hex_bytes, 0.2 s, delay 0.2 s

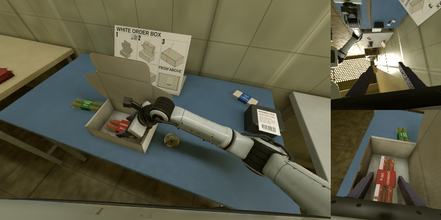R -176 484 291, -65 73 22, 32 0 95, 75. L -173 14 403, 96 29 -5, 5 -1 100, 78. Base. Head 3 52. Camera 527, 0 78 62, 100 0 0

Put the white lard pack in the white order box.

8967B65C885B7F77E869680080080080080080063F800800800800800
